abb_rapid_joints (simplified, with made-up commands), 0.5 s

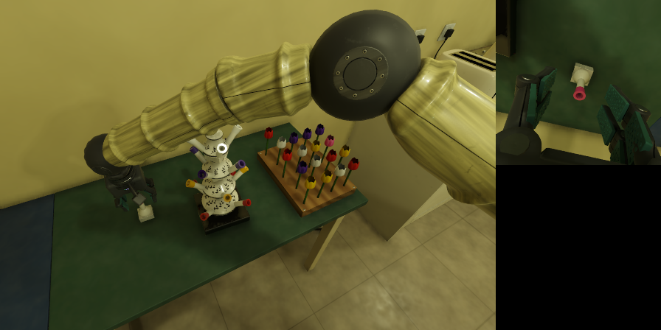R joints 116 -2 21 63 -37 -50 64, 990 -61 126, 21 -13 -97, 51 86 -1, 66. Torso joints 638. Base. Camera 506 109 706, 38 -58 -72, -82 -57 3
MoveAbsJ [115.9,-2.2,21.1,62.5,-37.3,-49.7,64.0], v10, fine, tool0;
g_MoveTo 65.7;
Set_torso [637.9];
Set_base [0.0,0.0,0.0];

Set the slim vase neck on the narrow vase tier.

MoveAbsJ [111.6,-3.1,20.3,56.9,-37.5,-49.3,62.5], v80, fine, tool0;
